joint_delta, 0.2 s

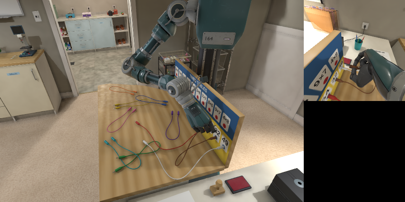R joints 17 42 -50 120 44 -50 38, 380 22 184, -23 44 -87, 88 47 0, 0, tips 18 35 106, 20 56 108, 7 45 63, -10 43 56, -22 42 51. Torso joints 858. Base. Camera 963 -47 689, -80 -24 -55, -26 96 -4

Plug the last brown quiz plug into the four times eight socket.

R492471485497467492506499t501504498i499496498m500500500r499500500l500500500 B500500500
